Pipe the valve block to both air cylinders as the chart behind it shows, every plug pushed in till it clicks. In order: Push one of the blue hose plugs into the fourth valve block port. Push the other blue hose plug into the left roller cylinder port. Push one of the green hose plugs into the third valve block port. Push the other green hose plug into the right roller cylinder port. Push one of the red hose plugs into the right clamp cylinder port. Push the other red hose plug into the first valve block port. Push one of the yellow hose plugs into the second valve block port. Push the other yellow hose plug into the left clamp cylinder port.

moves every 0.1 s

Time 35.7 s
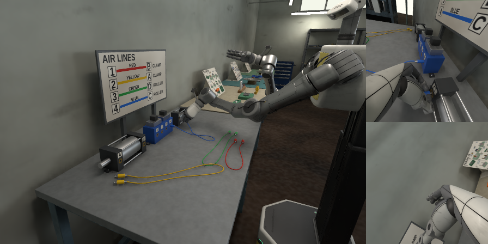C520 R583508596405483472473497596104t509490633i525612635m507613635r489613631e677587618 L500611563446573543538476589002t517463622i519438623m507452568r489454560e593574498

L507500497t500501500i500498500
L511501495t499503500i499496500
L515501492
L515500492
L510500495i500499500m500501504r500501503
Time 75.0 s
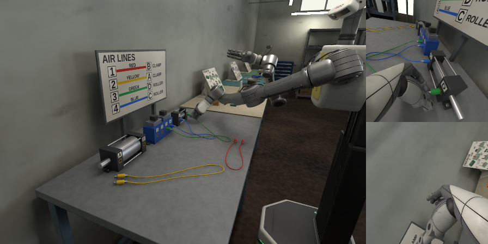C520 R584508596405483472473497596104t509490633i525612635m507613635r489613631e677587618 L517612588447573542538476589000t518458622i520440624m507453576r489457568e593558513

L490498501t501485495i502514492m500500497r500500497e504488512
L491497502t501485494m500500497r500500497e505490511
L491497503t502485494m500500497r500500497e506492511
L493498499t501485495m500500497r500499497e503497506
L498498497t501485495m500500497r500499497e501504499
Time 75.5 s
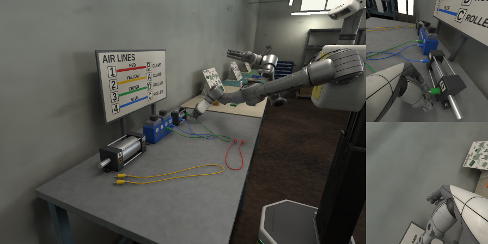C520 R584508596405483472473497596104t509490633i525612635m507613635r489613631e677587618 L517612589447573543538476589000t518458621i519441622m507453571r489456563e593557514

L502498495t501485495m500500497r500499497e500507495
L503499496t501485495m500499497r500499498e500505497
Lt501485494
Lt501485494r500498499
Lt502486494m500499499
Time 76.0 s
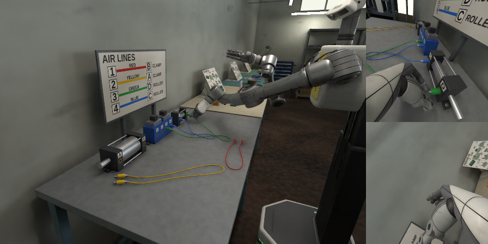C520 R583508596405483472473497596104t509490633i525612635m507613635r489613631e677587618 L518612589446573543538476589000t518458622i519441623m507452568r489454561e592559512

Lt501486494m500499500
L502497497t500494497i501505496m500501503r500501503
Lt499505499i499495499m500501506r500501506
L502497496t498511500i498489500m500501511r500503509
L503497496t498511501i498489501r500502508
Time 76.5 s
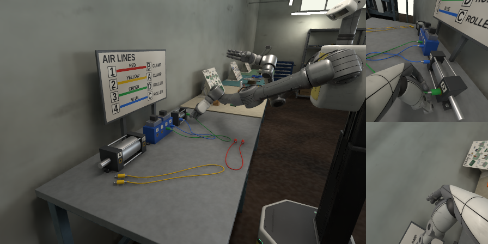C520 R583508596405483472472497596104t509490633i525612635m507613635r489613631e677587618 L518611588446573543538476589005t517465622i518434623m507453576r489456568e592559511

L503495497
L504491497t500502500m499500502
L509483494500501501500i500500501
L515478487500503502500i500501500m500500501
L520482474499509504500
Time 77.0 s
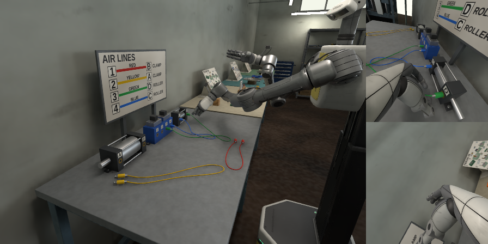C520 R583508596405483472472497596104t509490633i525612635m507613635r489613631e677587618 L523604584446572545542477588011t517469622i518429624m507453580r489456571e587561504

L524490463499514506500e479524438
L526495458499517506500e488529435
L527496458498517506500e503536439
L527496460498517507500e514540443
L527497460498517508500e521539444
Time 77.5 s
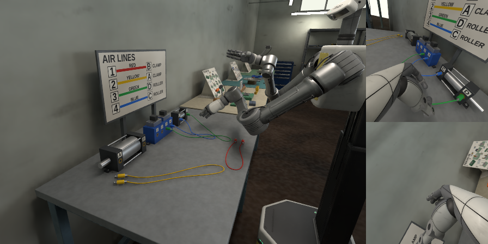C520 R583508596406483472472497596104t509490633i525612635m507613635r489613631e677587618 L537601563454567558569486571011t517469622i518430624m507453580r489456571e584579471

L526497460499517508500e526536444
L525496459499517508500e522524441
L525496459499517508500e512509438
L526497459498518507500e506498435
L526500460497518505500e505491435
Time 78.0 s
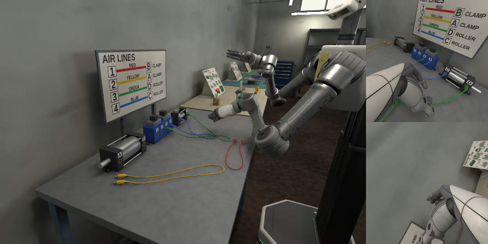C520 R583508596405483472472497596104t509490633i525612635m507613635r489613631e677587618 L550599542466564569589498546011t517469622i518430624m507453580r489456571e592588438

L526503460496518503500e506485435
L525506461495518501500e506479438
L525508461494518500500e506474440
L525508462494518499500e507469443
L525508462493518499500e509465446
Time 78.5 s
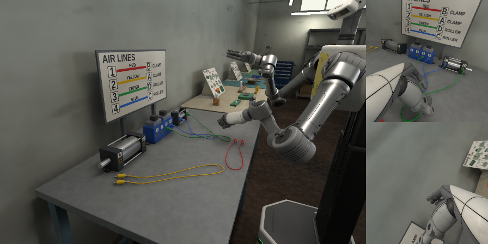C520 R583508595405483472472497596104t509490633i525612635m507613635r489613631e677587618 L564603521487571569599503515011t517469622i518430624m507453580r489456571e595577406

L525509462493518499500e510461449
L526509462493518499500e510458452
L525509462493518499500e511456457
L525509463493518499500e508450462
L526509463494518499500e508448467
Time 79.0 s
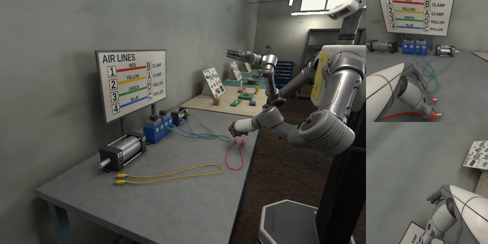C520 R583508595405483472472497596104t509490633i525612635m507613635r489613631e677587618 L577608501508579560599502483011t517469622i518430624m507453580r489456571e601555382

L522508467494516498500e509457475
L513504481496510499500e505475486
L505501494
hold
L501500500500500499500
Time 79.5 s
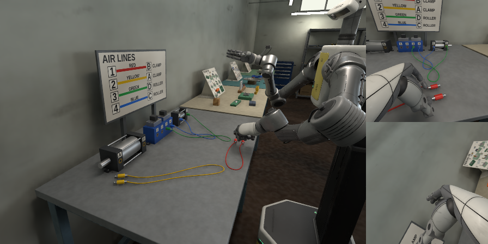C520 R583508595405483472473497596104t509490633i525612635m507613635r489613631e677587618 L582610493516582555596500472011t517469622i518430624m507453580r489456571e603544375

hold
hold
hold
hold
L501499502
L501500503
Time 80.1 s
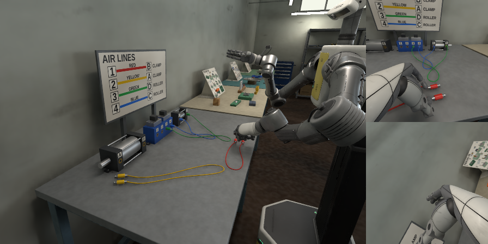C520 R583508595405483472473497596104t509490633i525612635m507613635r489613631e677587618 L582610494517582555596500472011t517469622i518430624m507453580r489456571e603544375

hold
hold
hold
L503503507
L504508513500501500500
L505511515
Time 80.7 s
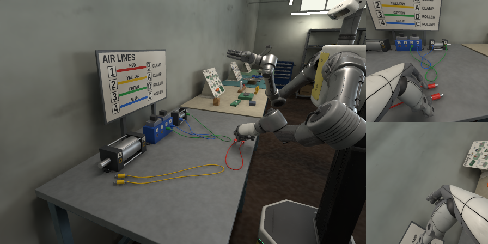C520 R583508595405483472473497596104t509490633i525612635m507613635r489613631e677587618 L583612497517582555596500471011t517469622i518430624m507453580r489456571e602548377

L505511515
L505510512
L504510508
L504509504
L503508501
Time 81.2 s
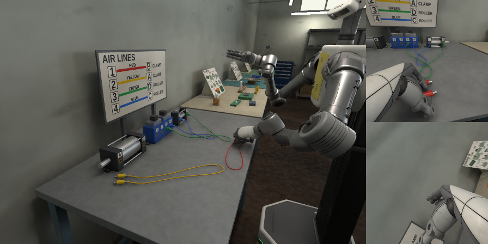C520 R583508595405483472473497596104t509490633i525612635m507613635r489613631e677587618 L585618502517582555596500471011t517469622i518430624m507453580r489456571e602557381

L502507500e500504502
L502506500e499502502
hold
L501500500500501500500
L501500500i500499500
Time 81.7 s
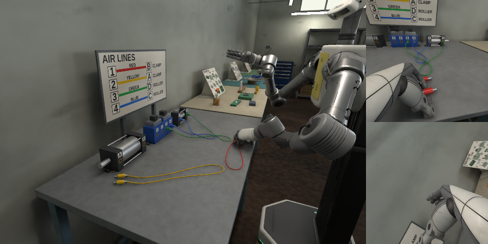C520 R583508595405483472473497596104t509490633i525612635m507613635r489613631e677587618 L585621502517582555596500470011t517469622i518430623m507453580r489456571e602558382

hold
Lt500499500i500501500
L500500501t500496501i500504501
hold
L500500501t501496500i501505500
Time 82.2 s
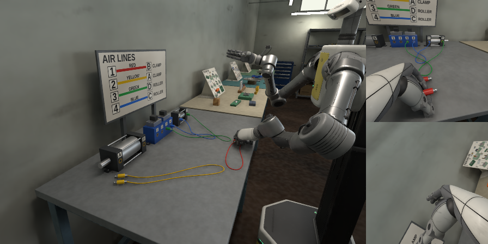C520 R583508595405483472473497596104t509490633i525612635m507613635r489613631e677587618 L585621502518582555595500470007t517466622i518433624m507453580r489456571e602557382

L500500501t501495500i501505500
L499500501t501495500i501505500
Lt500499500i500501500
L500500501t501489496i502511494m500500498r500500498
Lt502478490i504521487m500500496r500500497
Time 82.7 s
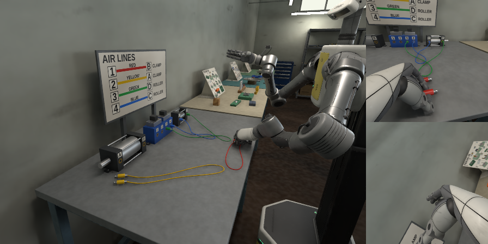C520 R583508595405483472473497596104t509490633i525612635m507613635r489613631e677587618 L584621502518582555595500470002t517463622i519436624m507453580r489456571e601558382

Lt504471486i506528482r500500497
L501498500t502476490i504522487m500500497r500500497
L501494500t502482493i504517491m500500497r500500497
L500490499500499501500t501487496i502512494m500500497r500500497
L493484497500496501500t501487495m500500497r500500497
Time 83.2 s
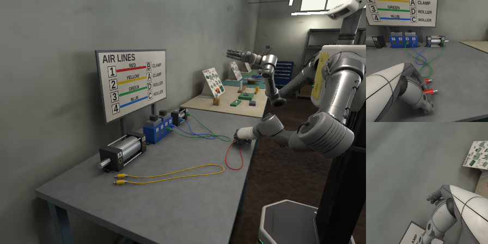C520 R583508595405483472473497596104t509490633i525612635m507613635r489613631e677587618 L584619502517582555596500471001t518462622i519437623m507453574r489456566e601557382

L484480494501492500500t501487495m500500497r500499497
L473481490502488500500t501487495m500500497r500499497
L464485486503485500500t501487495m500500497r500499497e499489495
L458488484505484501500t501485495i503514493m500500497r500499498e501493496
L456490483506483502500t501486495m500499497e503498496
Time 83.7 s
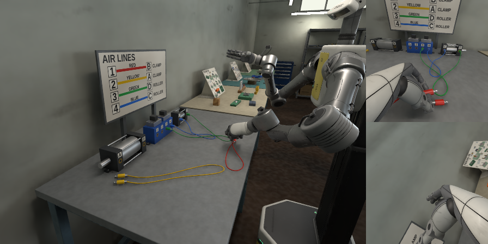C520 R583508595405483472473497596104t509490633i525612635m507613635r489613631e677587618 L567610497504579561600501493001t518462622i519437623m507453570r489455561e601551379

L455491482506482501500t501484494i503515492r500498499e503501498
L455491482506481501500t502481492i503518490e501503501
L455491483506481502500t502478490i503521488e500506503
L455492483506481502500t503476489i505523486e498508505
L454493483506481501500t503473487i505525484e495508508
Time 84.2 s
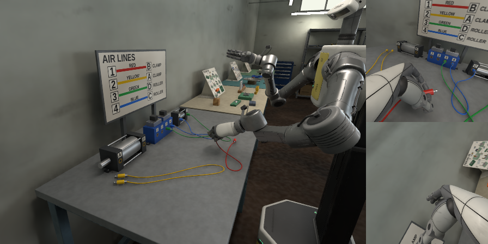C520 R583508595405483472473497596104t509490633i525612635m507613635r489613631e677587618 L541606488481571568597501526001t518462622i519438623m507452568r489453560e601552379

L453494483505482499500t503472486i505526483
L451496484502482497500t503472486
L451499484500483494500t503472486
L450501484500483492500t503472487e477498519
L451502483499483491500t503473487e475497522
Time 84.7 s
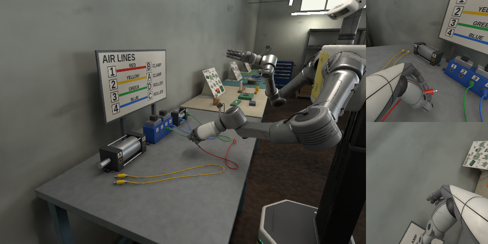C520 R583508595405483472473497596104t509490633i525612635m507613635r489613631e677587618 L513605479466570563583491555000t518461622i520438623m507452568r489453560e594552386

L450502484499483491500t503473487e474498525
L450501484499483491500t503473486e474499528
L450501484499483491500t503473486e474499531
L451502484499483491500t503473487e473500535
L452503487498484492500t503473487e472501541
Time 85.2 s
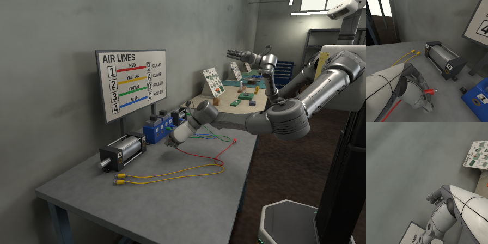C520 R583508595405483473473497596104t509490633i525612635m507613635r489613631e677587618 L485607470462577551560478577000t518461622i520438623m507452568r489453560e581551400

L455504491498485493500t503473487
L462506499499486496500t503473487
L473508507499489499500t503473487
L487505508499494500500t503473487
L497501504t503473487
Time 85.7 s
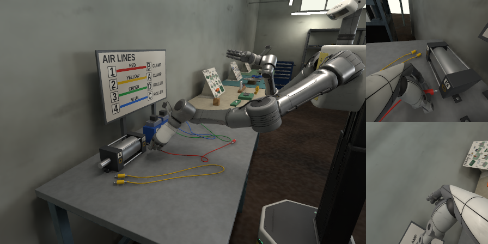C520 R583508596405483473473497596104t509490633i525612635m507613635r489613631e677587618 L467611469458580543541475588000t518461622i520438623m507452568r489453560e572554420

L502499500499499501500t503475488i504524484
Lt503480491i504520488m500499499r500500499
Lt502485494i502515492m500499498
Lt502488496i502512494m500500499
hold
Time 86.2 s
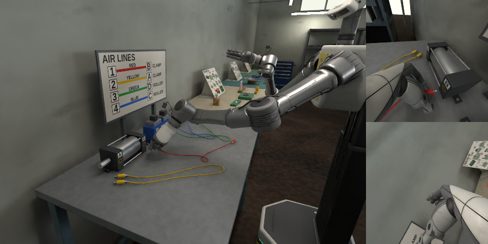C520 R583508595405483472473497596104t509490633i525612635m507613635r489613631e677587618 L467611469457580542541476588001t518462622i519438623m507451566r489453559e572554420

Lt502487495m500500501
hold
L500499501
L494500503500498500500
L490501505500496499500
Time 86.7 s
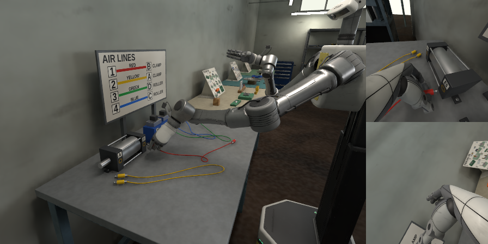C520 R583508595405483472473497596104t509490633i525612635m507613635r489613631e677587618 L466611470457580541540476589001t518462622i519437623m507451567r489453559e571554422

L491500505
L494498504t502484494i502515492r500500501
L496497502t502485495i502514493
L498498502t502487495i502513494
L498499501
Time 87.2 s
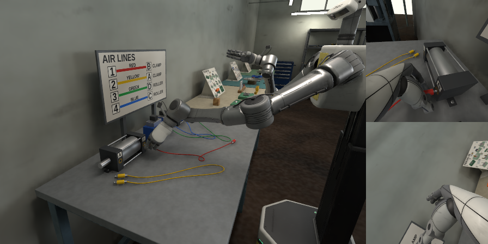C520 R583508595405483472473497596104t509490633i525612635m507613635r489613631e677587618 L462612471457581540537476589001t518462622i519437623m507451567r489453560e569554428

L498499501
L498499502t502485495i503514493
L498499502t503483493i504517491
L497498503t503480492i504519489
L496499503t504477490i505522487
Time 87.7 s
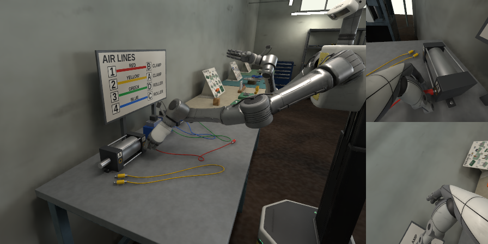C520 R583508595405483472472497596104t509490633i525612635m507613635r489613631e677587618 L460612472456581540537476590001t518462622i519438623m507451567r489453560e569554430

L496499503t504475489i506524485
L497498503t504472487i506526483
Lt504472487
L498499503t504472487
Lt504472487
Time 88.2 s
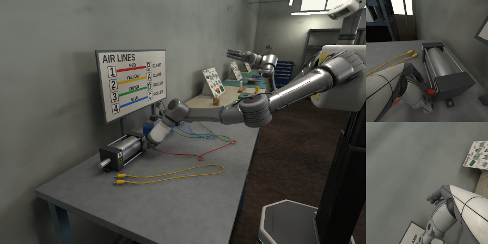C520 R583508595405483472473497596104t509490633i525612635m507613635r489613631e677587618 L460612472456581540537476590001t518461622i519438623m507451567r489453560e569554432

Lt504472487
Lt503480492i504519489
L500499501t501494498i501506497
L501499500t500501500i500500501
L501499500i500499500
L502499500e498497501
